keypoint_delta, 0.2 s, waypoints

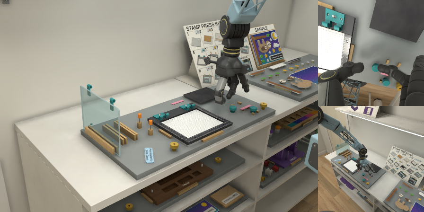R 267 522 1169, 0 100 -1, 59 1 81, 34, tips 0 -30 158, 30 122 159, 0 27 160, -30 125 157. Base. Camera 1439, 1 43 90, 100 -3 0

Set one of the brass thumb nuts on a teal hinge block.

R565500512504501492498501507t500499500i500504497m500500500r500500500 B500500500
